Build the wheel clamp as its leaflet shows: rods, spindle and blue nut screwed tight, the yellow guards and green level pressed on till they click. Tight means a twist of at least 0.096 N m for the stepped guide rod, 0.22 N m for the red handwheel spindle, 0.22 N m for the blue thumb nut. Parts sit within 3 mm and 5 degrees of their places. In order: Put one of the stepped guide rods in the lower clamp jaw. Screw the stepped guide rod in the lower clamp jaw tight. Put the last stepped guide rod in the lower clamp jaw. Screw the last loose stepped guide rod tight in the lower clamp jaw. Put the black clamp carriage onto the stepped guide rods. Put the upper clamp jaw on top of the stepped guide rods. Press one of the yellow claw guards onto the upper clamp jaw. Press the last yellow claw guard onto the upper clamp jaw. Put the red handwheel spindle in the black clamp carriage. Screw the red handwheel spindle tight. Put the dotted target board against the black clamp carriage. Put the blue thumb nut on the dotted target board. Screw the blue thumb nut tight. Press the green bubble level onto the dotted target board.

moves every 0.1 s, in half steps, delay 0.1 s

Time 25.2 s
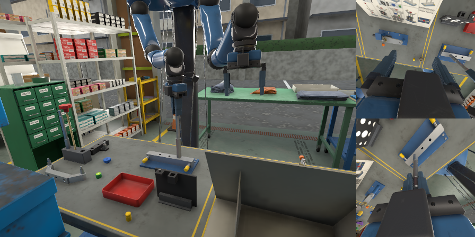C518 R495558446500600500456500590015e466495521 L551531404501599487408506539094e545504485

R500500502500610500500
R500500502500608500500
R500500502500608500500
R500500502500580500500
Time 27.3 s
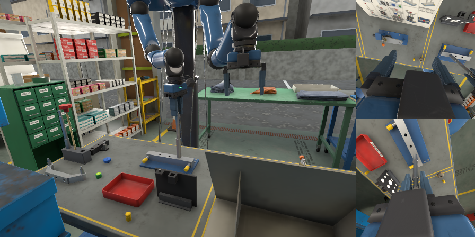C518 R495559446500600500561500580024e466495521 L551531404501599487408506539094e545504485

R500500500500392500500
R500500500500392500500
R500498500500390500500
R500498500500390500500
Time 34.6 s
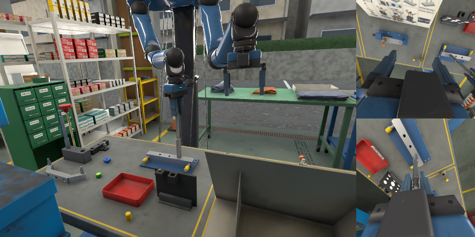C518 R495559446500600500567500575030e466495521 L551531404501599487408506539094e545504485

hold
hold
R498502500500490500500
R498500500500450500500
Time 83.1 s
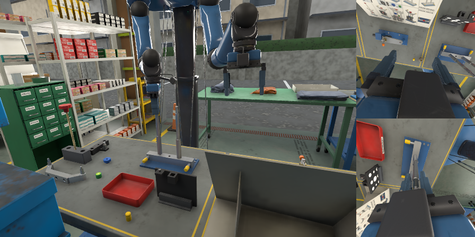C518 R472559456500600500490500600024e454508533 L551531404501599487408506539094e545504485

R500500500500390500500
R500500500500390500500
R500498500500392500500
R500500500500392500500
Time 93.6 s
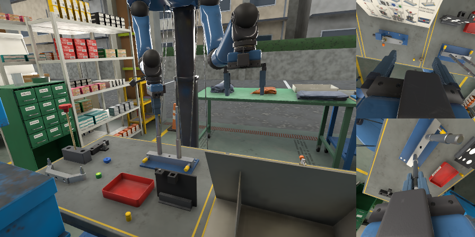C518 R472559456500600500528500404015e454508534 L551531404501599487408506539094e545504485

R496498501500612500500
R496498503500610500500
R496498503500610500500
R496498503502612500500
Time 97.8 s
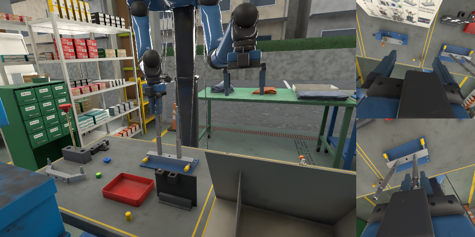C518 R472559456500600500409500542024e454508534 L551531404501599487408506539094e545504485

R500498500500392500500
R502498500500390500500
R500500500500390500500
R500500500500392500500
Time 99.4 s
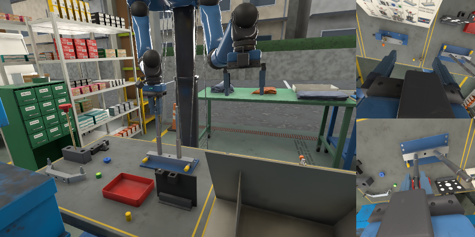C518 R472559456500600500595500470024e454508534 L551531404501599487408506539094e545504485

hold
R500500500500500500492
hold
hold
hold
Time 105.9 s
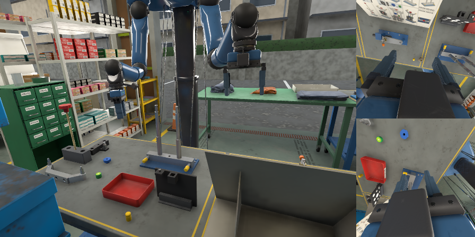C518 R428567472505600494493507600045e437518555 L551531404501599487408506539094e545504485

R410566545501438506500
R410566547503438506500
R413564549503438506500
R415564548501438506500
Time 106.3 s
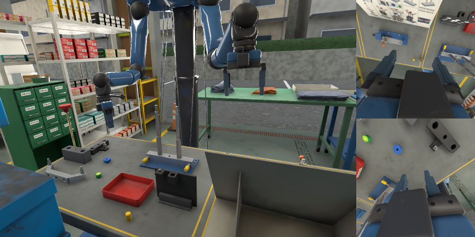C518 R405583483504600497444504583045e433519558 L551531404501599487408506539094e545504485

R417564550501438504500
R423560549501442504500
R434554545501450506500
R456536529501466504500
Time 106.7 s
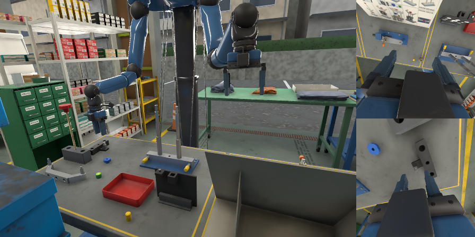C518 R389596492503600499416503554045e428519559 L551531404501599487408506539094e545504485

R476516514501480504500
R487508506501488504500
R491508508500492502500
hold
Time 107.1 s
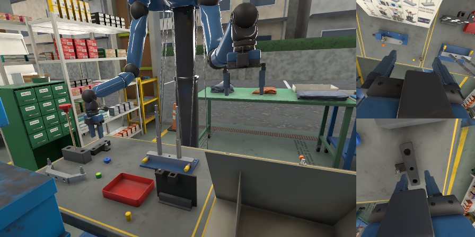C518 R381603498500600500405500532045e426518559 L551531404501599487408506539094e545504485

hold
R504500499
R525500494500504500500
R548498486500510500500
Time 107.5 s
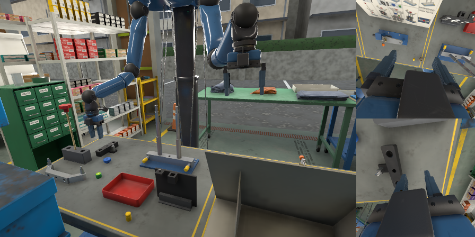C518 R380604499500600500405500530045e425518559 L551531404501599487408506539094e545504485

R554498483500510500500
R548498486500508500500
R529500493500506500500
hold
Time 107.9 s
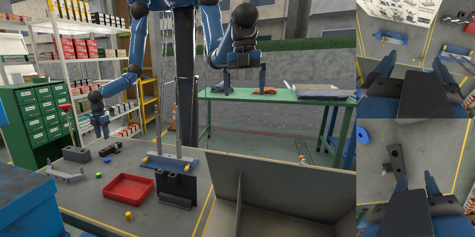C518 R391603495500600500407500537045e430519560 L551531404501599487408506539094e545504485

R500500500500500498500
hold
R504498497
R521498491500506500500
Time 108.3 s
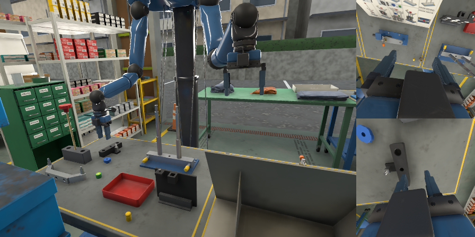C518 R392604495500600500407500538045e430519561 L551531404501599487408506539094e545504485

R540498483500512500500
R546498484500514500500
R540500485500512500500
R523500492
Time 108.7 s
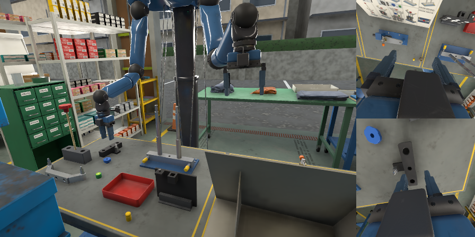C518 R399603492500600500410500544045e432520561 L551531404501599487408506539094e545504485

R508500499
hold
hold
R500520500
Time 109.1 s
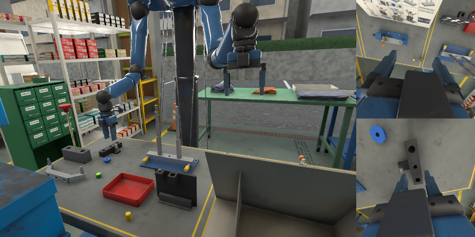C518 R402603491500600500412500547045e433520560 L551531404501599487408506539094e545504485

R500538500500502500500
R500544500
R500542500
R500540500
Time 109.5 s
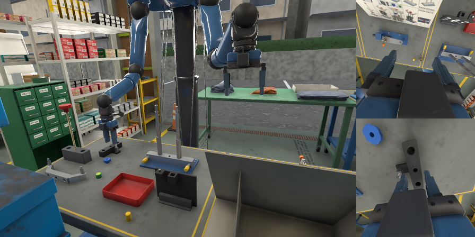C518 R402610491500600500412500547045e432519558 L551531404501599487408506539094e545504485

R500534500
R500518500
R500504500
hold
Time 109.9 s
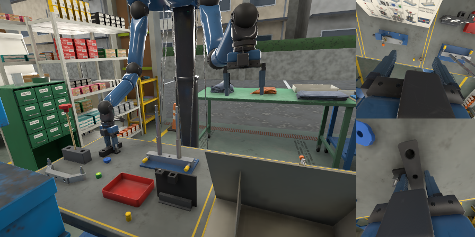C518 R402617491500600501412500547045e430517554 L551531404501599487408506539094e545504485

R500500502500500500460
R500500500500500500460
R500500500500500500460
hold
R500500502500500500466
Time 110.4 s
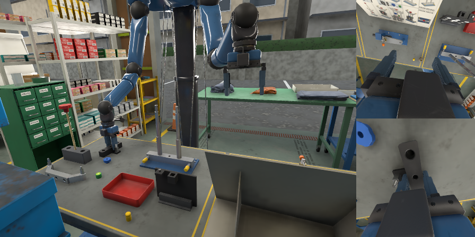C518 R402617491500600500412500547034e430517554 L551531404501599487408506539094e545504485

hold
hold
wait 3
R500474500
R502448500500498500500
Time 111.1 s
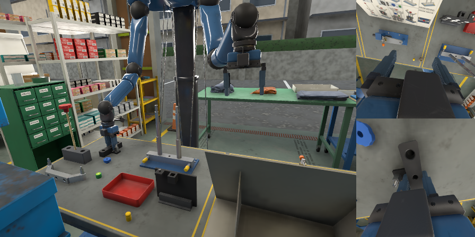C518 R402617491500600500412500547034e430518554 L551531404501599487408506539094e545504485

R511432494498494500500
R525428494498488500500
R553430487500476500500
R578436483500464500500
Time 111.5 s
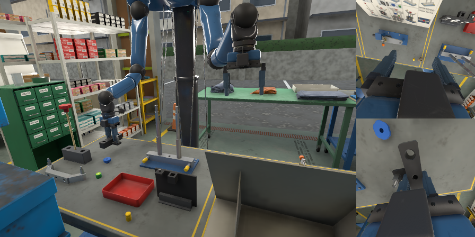C518 R406602490500600500409500541034e434520561 L551531404501599487408506539094e545504485

R592438481498456500500
R598436482498454500500
R599434486500454500500
R602434490500452498500
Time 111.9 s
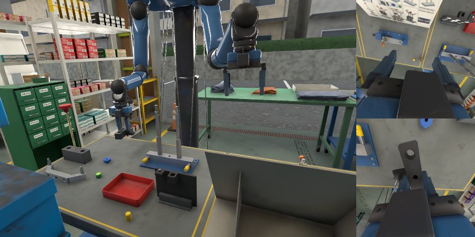C518 R426589487499600499400499509034e439521565 L551531404501599487408506539094e545504485

R602434492498452498500
R602434494498454500500
R603434497500454500500
R601432498500452498500
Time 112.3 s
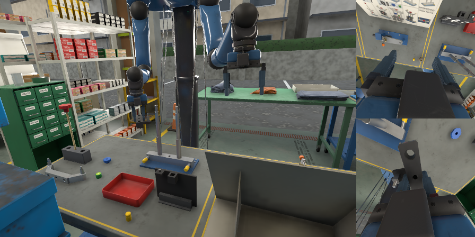C518 R448575485499600498403499474034e443521566 L551531404501599487408506539094e545504485

R596432492500452498500
R589434486500452500500
R581436475500452500500
R571436462500452500500
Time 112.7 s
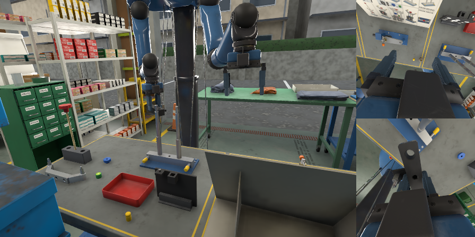C518 R466562484500600498416499445034e447520561 L551531404501599487408506539094e545504485

R560438448500454500500
R551440437500456500500
R541442428498456498500
R531446426498460498500
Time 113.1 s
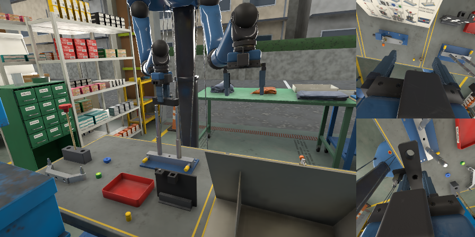C518 R481548471500600499444499417034e455515546 L551531404501599487408506539094e545504485

R519460442500472500500
R510476464500482500500
R503488483
hold
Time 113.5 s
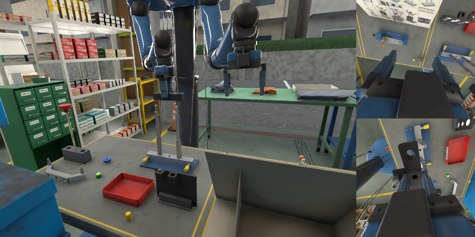C518 R485541460501600499462499408034e459507533 L551531403501599487408506539094e545504485

hold
hold
R493500483502500500500
R486502464502500502500
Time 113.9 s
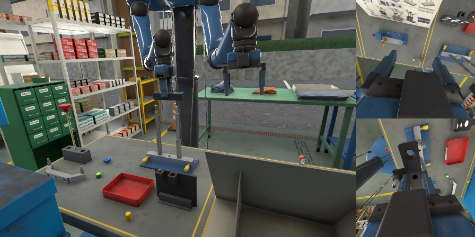C518 R484541460501600499462499408034e459507533 L551531404501599487408506539094e545504485

R484506464502500502500
R490510475
R494514487
R498518498
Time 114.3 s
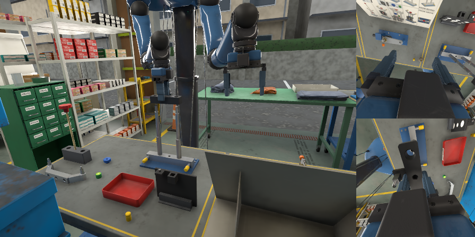C518 R482543452500600500462500408034e459503527 L551532403501599487408506539094e545504485

R501524504
R503530504
R500536502
R500544500
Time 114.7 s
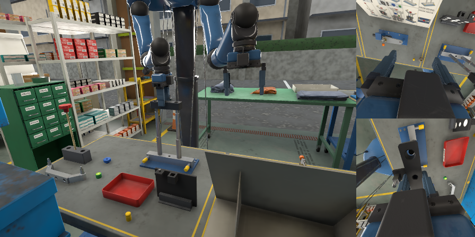C518 R482549453500600500462500408034e459503528 L551531404501599487408506539094e545504485

R500558500
R500574502
R500588502
R500590502
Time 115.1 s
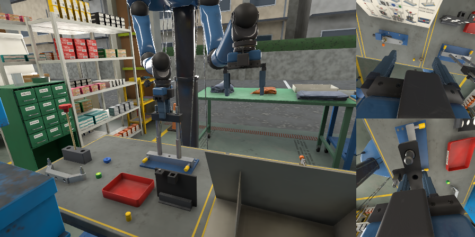C518 R482565452500600500461500408034e458504529 L551531403501599487408506539094e545504485

R498576502
R498558502
R499538504
R499522504
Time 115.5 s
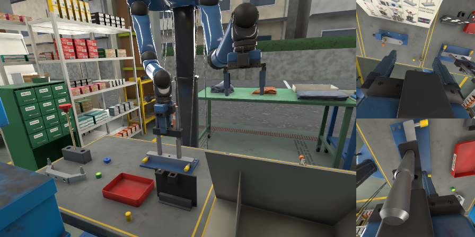C518 R482581452500600500461500408034e459503527 L551531403501599487408506539094e545504485

R499510504
hold
hold
R500496502500500500500
hold
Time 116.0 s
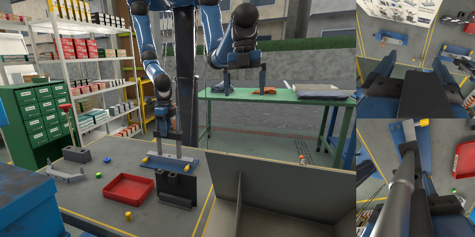C518 R482583452500600500461500408034e459502526 L551531403501599487408506539094e545504485

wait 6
R500496502500500500514
R500498502500500500508
hold
hold
hold
hold
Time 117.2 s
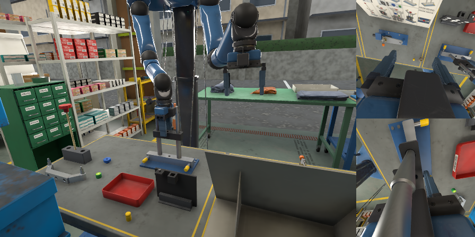C518 R482583452500600500461500408042e459502526 L551531404501599487408506539094e545504485

hold
R500488500
R498466502502500500500
R498442502
R500422500
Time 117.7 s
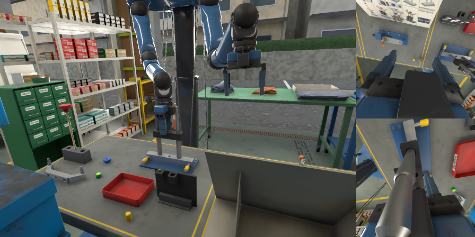C518 R482581452500600500461500408042e459503527 L551531404501599487408506539094e545504485

R500412500
R500410500
R500412500
R500412500500500500506
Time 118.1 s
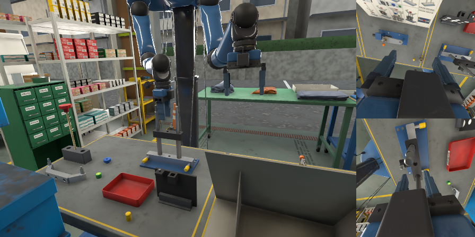C518 R482561453500600500461500408042e458504529 L551531404501599487408506539094e545504485

R494424499
R483442495
R457458487496504503500
R426466480492508503500
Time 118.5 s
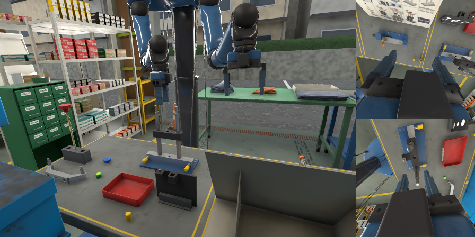C518 R480545452500600500462500408045e458503527 L551531404501599487408506539094e545504485

R399468478490510504500
R385464478488510504500
R380462483487510506500
R381462489487510506500
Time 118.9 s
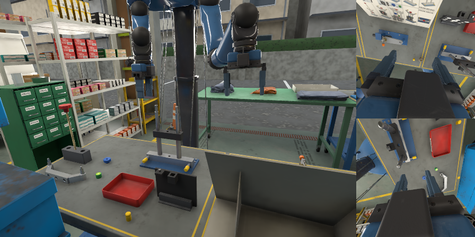C518 R460537447498600492455492411048e450504527 L551531404501599487408506539094e545504485

R380462495487512506500
R381462501487512504500
R380462507488510504500
R380462511489510506500
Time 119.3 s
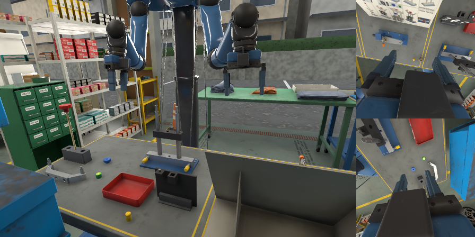C518 R433529446493598483448482416048e440506528 L551531404501599487408506539094e545504485

R381462517487512506500
R382462523487512506500
R385460529487510506500
R386460535487510504500
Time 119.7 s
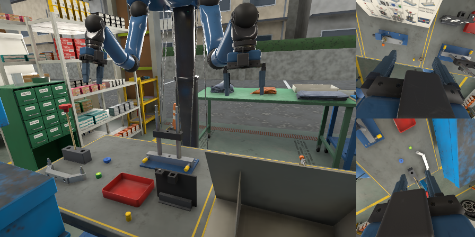C518 R407521450488596474443472423048e430506531 L551531404501599487408506539094e545504485

R391462538488512504500
R399466541489512506500
R424474533492508503500
R457484521496504503500
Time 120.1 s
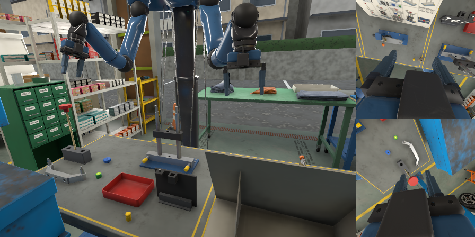C518 R383512458482593466438463431048e420507535 L551531404501599487408506539094e545504485

R480490511496502503500
R487494508
R490496504
hold
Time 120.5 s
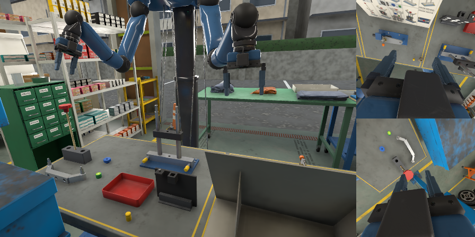C518 R376510461481591464437460433048e417507537 L551531404501599487408506539094e545504485

hold
hold
B500500503
R500498502 B501499512
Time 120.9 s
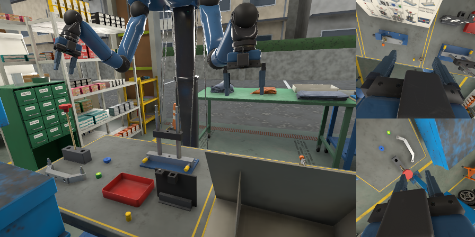C518 R375510461480591464437460433048e417507536 L551531404501599487408506539094e545504485

B503498525
B504497537
B504497547
B505496556
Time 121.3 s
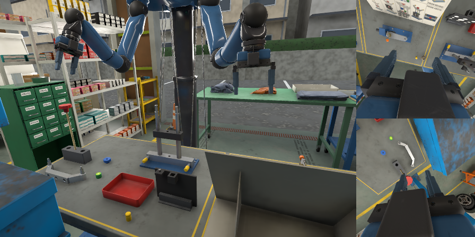C518 R383510453483591463442460429048e419507530 L562531407502599487406506532094e551504488

B507496564
B507495570
B507495574
B507495576
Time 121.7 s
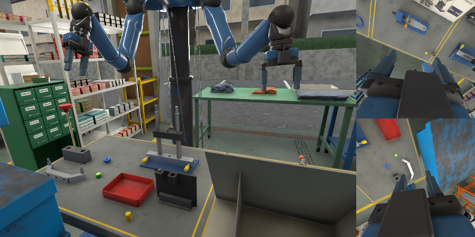C518 R406510431490591460456460419048e427507514 L591531420505599488401506514094e565504497

B508495576
B507495574
B507496569
B506496563
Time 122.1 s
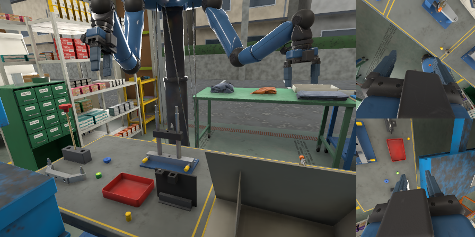C518 R440510411500591459476460411048e441507497 L622531443507599489401506491094e578504512

B505496555
B504497545
B504498534
B502498523
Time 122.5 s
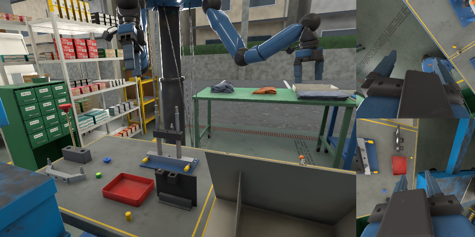C518 R467510402506591460491460409048e453507486 L641531464509599490404506474094e586504525

B501499511
hold
hold
hold
